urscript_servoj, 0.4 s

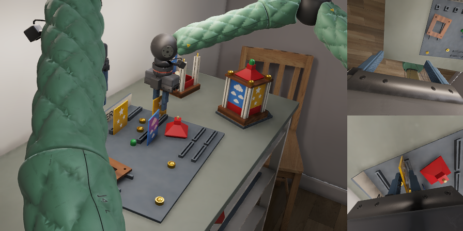R joints 117 35 -125 92 -68 72 139, 854 -200 65, 0 0 -100, -100 4 0, 22. L joints 118 59 -90 105 111 -109 49, 686 363 340, 0 0 -100, 0 -100 0, 110. Torso joints 531. Base. Camera 216 852 709, 42 -77 -48, -85 -52 8
servoj([2.0414, 0.6104, -2.1768, 1.6054, -1.1863, 1.2533, 2.4242]) # right
rq_move(205) # right
servoj([2.0662, 1.0364, -1.5723, 1.8260, 1.9289, -1.9065, 0.8508]) # left
rq_move(0) # left
set_torso([0.531])
set_base([0.000, 0.000, 0.0000])

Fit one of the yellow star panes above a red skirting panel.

servoj([2.0417, 0.6097, -2.1768, 1.6048, -1.1856, 1.2550, 2.4239]) # right
rq_move(255) # right
set_base([0.000, 0.000, 0.0002])
